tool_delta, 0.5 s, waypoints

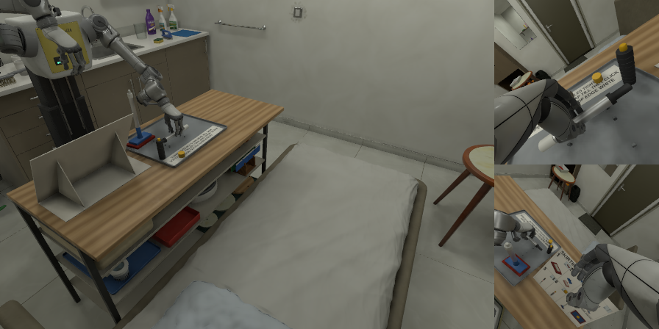R -666 350 1123, -24 97 8, 92 26 -30, 34, tips 14 25 134, 25 75 135, 7 76 135, -11 76 131. L -376 752 1344, -1 100 -5, -87 2 49, 15, tips 16 -35 134, 26 -67 135, 7 -66 135, -11 -46 60. Base. Camera 1630, 0 58 81, 100 0 0

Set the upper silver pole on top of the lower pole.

R500499500500488457500t500500500i500501500m500500500r500500500 L510504378510539490485t501476491i498512496m500513494r500501500 B500500500
